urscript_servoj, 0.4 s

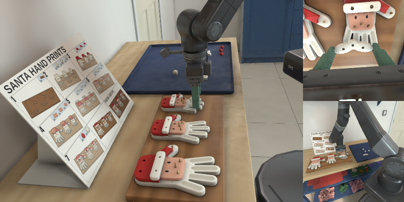R joints -12 50 87 0 43 35, 568 45 66, -1 -1 -100, -38 -93 1, 81. Torso joints 455. Base. Camera 837 841 497, -14 -88 -46, -97 21 -10
servoj([-0.2180, 0.8767, 1.5213, -0.0080, 0.7484, 0.6128])
rq_move(68)
set_torso([0.455])
set_base([0.000, 0.000, 0.0000])

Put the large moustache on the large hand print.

servoj([-0.3557, 0.9502, 1.3127, 0.0048, 0.8787, 0.7508])
rq_move(77)
